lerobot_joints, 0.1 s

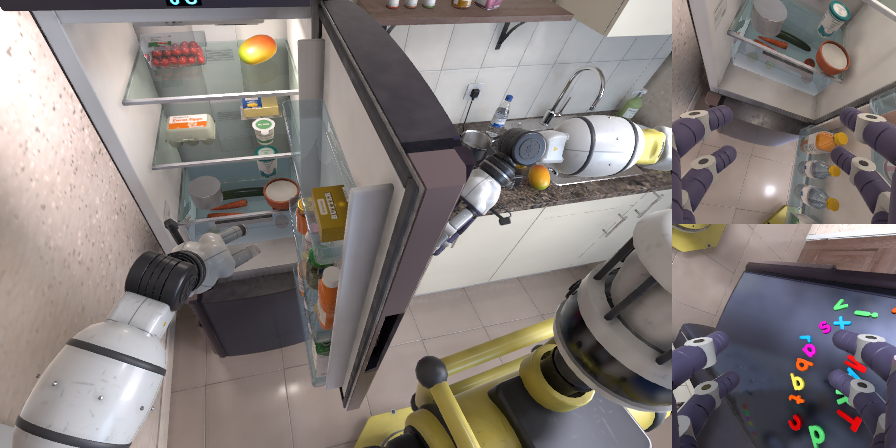R joints 130 40 -106 116 -31 51 124, 478 6 278, -15 67 -72, -38 64 67, 132, tips 29 -83 235, 29 75 235, -29 75 235, -29 -76 235. L joints 21 105 0 125 -77 59 -42, 619 543 247, 63 -21 -75, 8 -94 33, 138, tips 29 84 235, 29 -79 235, -29 -79 235, -29 79 235. Torso joints 579. Camera 35 468 1023, 59 -26 -76, -33 -94 6
{"right_j1.pos": 129.6, "right_j2.pos": 39.9, "right_j3.pos": -106.1, "right_j4.pos": 115.9, "right_j5.pos": -30.8, "right_j6.pos": 51.4, "right_j7.pos": 124.3, "right_grip.pos": 65, "right_thumb_x.pos": 29.5, "right_thumb_y.pos": -82.5, "right_thumb_z.pos": 235.0, "right_index_x.pos": 29.5, "right_index_y.pos": 75.2, "right_index_z.pos": 234.8, "right_middle_x.pos": -29.5, "right_middle_y.pos": 75.2, "right_middle_z.pos": 234.8, "right_ring_x.pos": -29.5, "right_ring_y.pos": -75.7, "right_ring_z.pos": 234.9, "left_j1.pos": 21.2, "left_j2.pos": 105.4, "left_j3.pos": 0.0, "left_j4.pos": 125.1, "left_j5.pos": -77.4, "left_j6.pos": 58.9, "left_j7.pos": -41.9, "left_grip.pos": 68, "left_thumb_x.pos": 29.5, "left_thumb_y.pos": 84.3, "left_thumb_z.pos": 235.2, "left_index_x.pos": 29.5, "left_index_y.pos": -79.1, "left_index_z.pos": 235.1, "left_middle_x.pos": -29.5, "left_middle_y.pos": -79.1, "left_middle_z.pos": 235.1, "left_ring_x.pos": -29.5, "left_ring_y.pos": 79.0, "left_ring_z.pos": 235.2, "t1.pos": 578.7}

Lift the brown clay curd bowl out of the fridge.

{"right_j1.pos": 121.3, "right_j2.pos": 44.7, "right_j3.pos": -105.8, "right_j4.pos": 120.3, "right_j5.pos": -30.8, "right_j6.pos": 42.9, "right_j7.pos": 118.4, "right_grip.pos": 65, "right_thumb_x.pos": 29.5, "right_thumb_y.pos": -80.5, "right_thumb_z.pos": 235.0, "right_index_x.pos": 29.5, "right_index_y.pos": 76.2, "right_index_z.pos": 234.8, "right_middle_x.pos": -29.5, "right_middle_y.pos": 76.2, "right_middle_z.pos": 234.8, "right_ring_x.pos": -29.5, "right_ring_y.pos": -75.6, "right_ring_z.pos": 233.9, "left_j1.pos": 28.3, "left_j2.pos": 101.9, "left_j3.pos": -12.8, "left_j4.pos": 126.1, "left_j5.pos": -84.7, "left_j6.pos": 48.3, "left_j7.pos": -46.3, "left_grip.pos": 74, "left_thumb_x.pos": 29.5, "left_thumb_y.pos": 88.2, "left_thumb_z.pos": 234.2, "left_index_x.pos": 29.5, "left_index_y.pos": -87.6, "left_index_z.pos": 234.1, "left_middle_x.pos": -29.5, "left_middle_y.pos": -87.6, "left_middle_z.pos": 234.1, "left_ring_x.pos": -29.5, "left_ring_y.pos": 87.5, "left_ring_z.pos": 234.1, "t1.pos": 578.6}
